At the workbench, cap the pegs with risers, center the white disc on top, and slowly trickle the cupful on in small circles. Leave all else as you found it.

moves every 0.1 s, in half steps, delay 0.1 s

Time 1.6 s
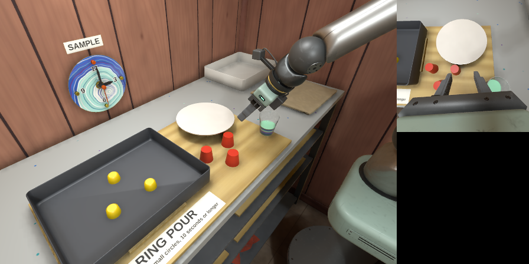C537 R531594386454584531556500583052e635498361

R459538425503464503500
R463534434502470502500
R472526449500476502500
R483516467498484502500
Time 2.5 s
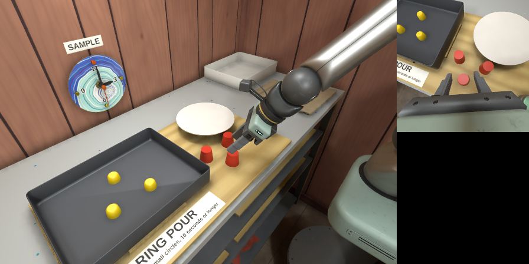C537 R522603370446582518532500595052e625499364

R500508500
R500522500
R498540500
R498554500
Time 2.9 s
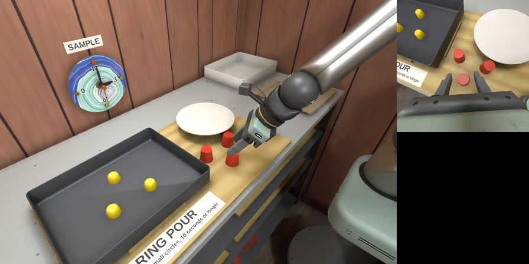C537 R522606370446582518532500595052e624500364

R498552500
R498540500
R500524500
R500512500
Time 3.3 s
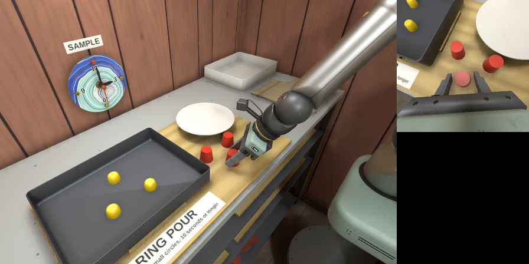C537 R521617370446582518532500595052e614502365

hold
hold
R500500500500500500482
hold
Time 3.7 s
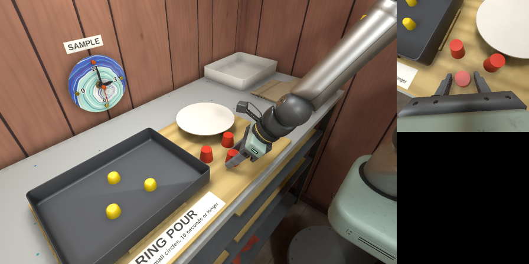C537 R521617370446582518532500595041e614502365

hold
hold
hold
R500492498500500500494
R500478498
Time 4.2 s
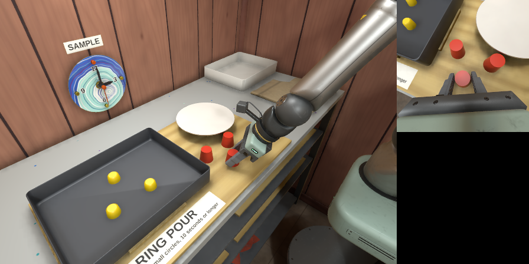C537 R521617370446582518532500595039e614502365

R494458499
R485440499500498500500
R466440493500494500500
R440452487500490500500
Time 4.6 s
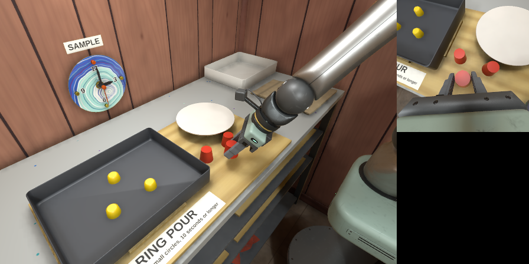C537 R519606369446582518531500595039e619501365

R417470484500488500500
R402480483500488500500
R393488480500486500500
R393496478500486500500
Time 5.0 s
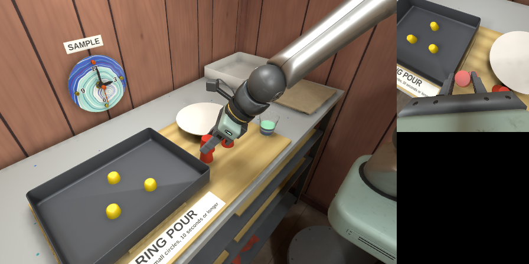C537 R497600365445583512521500598039e606505371

R393500478500488502500
R392504477500486502500
R393506478500486502500
R393506480500488502500
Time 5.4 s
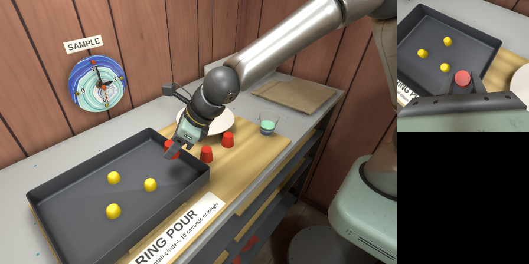C537 R476600361444583507512500599039e591513376

R392510477500488502500
R393518478498486502500
R399524479498486502500
R410528481500488502500
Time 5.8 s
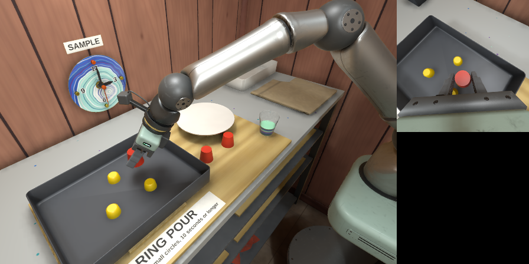C537 R450604356444583500501500600039e568534379

R429526485500490502500
R453522490500494502500
R476512495500496502500
hold
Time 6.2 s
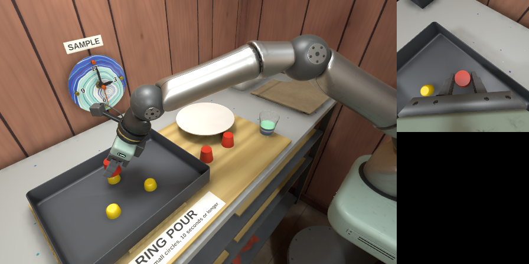C537 R439609353443582498496500600039e559547376

hold
hold
R500502500
R500508498
R500516498
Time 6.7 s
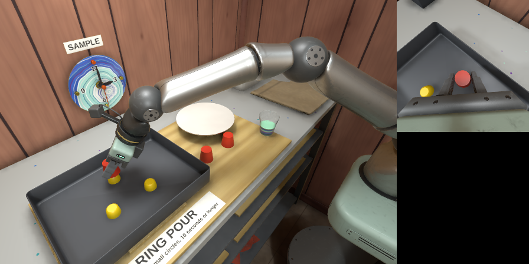C537 R439609353443582498496500600039e559547376

R500522498
R500526500
R500526498
R500520498
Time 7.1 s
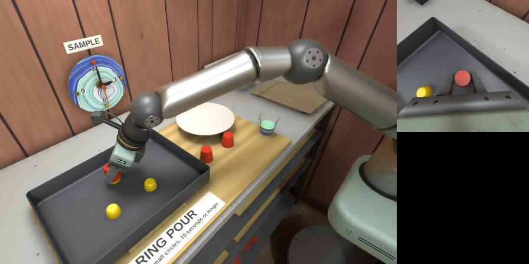C537 R439614353443582498496500600039e558549376

R500510500
hold
hold
hold
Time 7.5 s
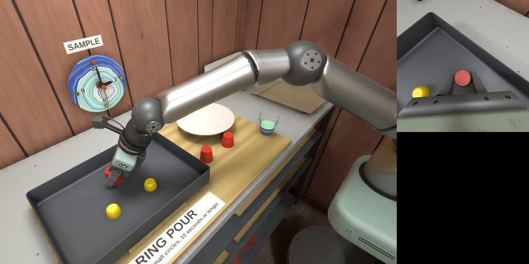C537 R439616353443582498496500600039e558549376

R500502500500500500513
hold
hold
hold
R500490500
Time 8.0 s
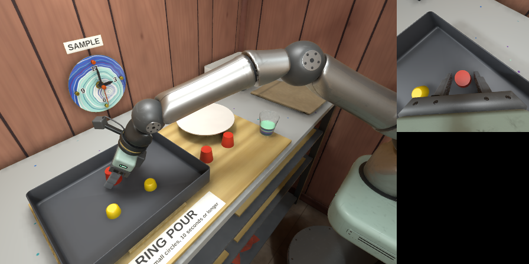C537 R439616353443582498496500600052e558549376

R500478500
R502460502
R509446502
R528446508
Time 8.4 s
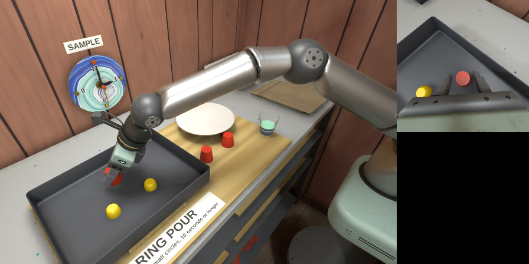C537 R439610353443582498496500600052e560546377

R555456517
R577466526
R593468531500500500500
R599468531
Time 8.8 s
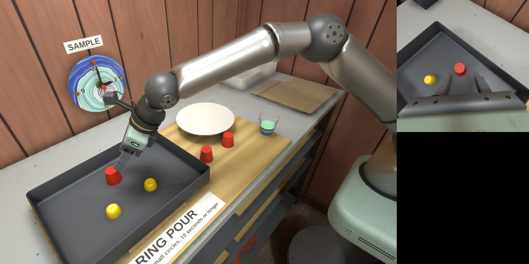C537 R450601357442582498496500600052e569534381

R601468531500500500500
R601472531
R603476533500500500500
R601492533498500502500
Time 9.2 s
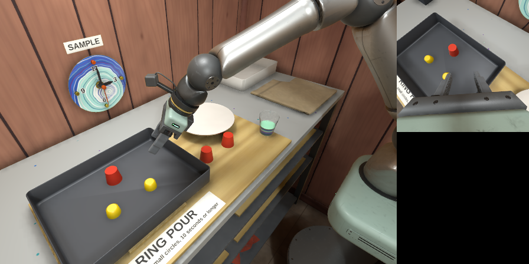C537 R472595364442581498496500600052e589517385

R599512531
R590534529
R575554524500498500500
R555558517
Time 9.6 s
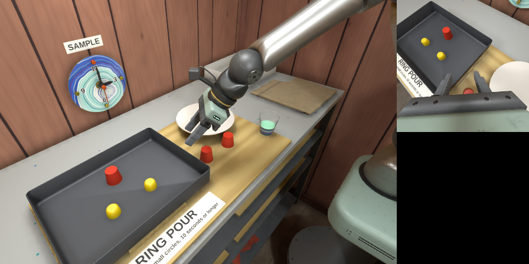C537 R496598371440580498496500600052e609507385

R533544509
R515524505
R504510501
hold
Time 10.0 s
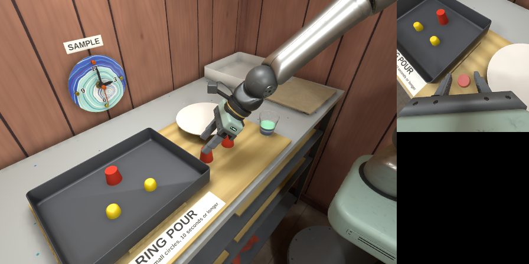C537 R502606373440580497495500600052e610506384

hold
hold
R500510500
R500520500
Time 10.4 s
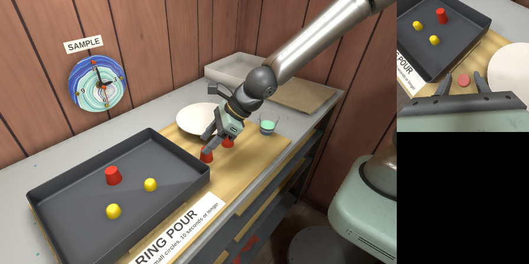C537 R502607373440580497495500600052e610506384

R500534500
R500542500
R500536500
R500524500
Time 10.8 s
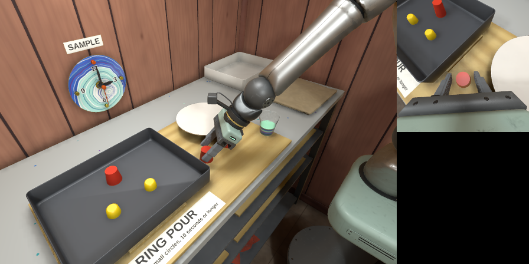C537 R502614373441580497495500600052e605507382

R500514500
R500506500
hold
hold
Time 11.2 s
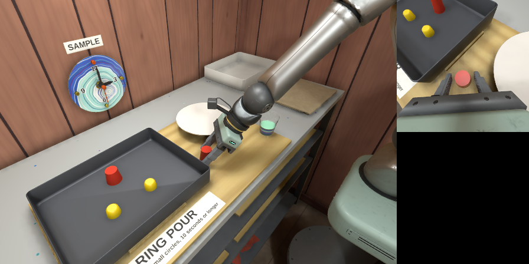C537 R502617373440580497495500600052e603508381

R500500500500500500482
hold
hold
hold
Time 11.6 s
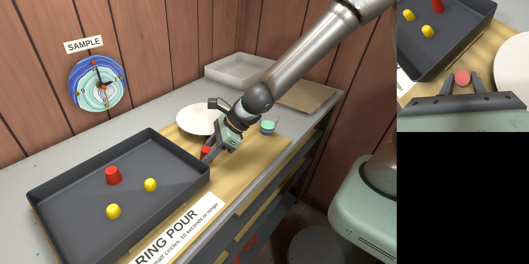C537 R502617373440580497495500600039e603508381

R500498500
R500488500500500500494
R498474500
R495450497
R492428492
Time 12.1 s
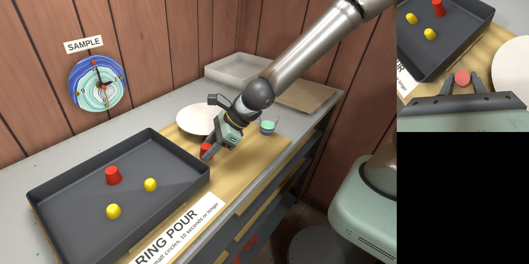C537 R502611373440580497495500600039e607507383

R477420480500498500500
R458424466500496500500
R440442452500494500500
R432464443500494500500
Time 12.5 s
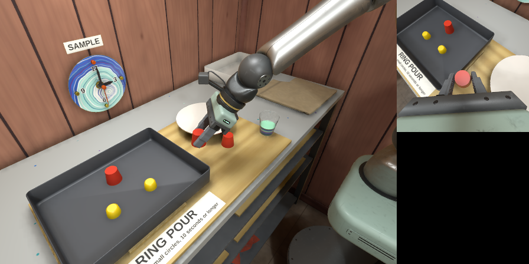C537 R495596368441580496493500600039e609507385

R425488439500496500500
R423506437500496502500
R423522437500494502500
R425530439
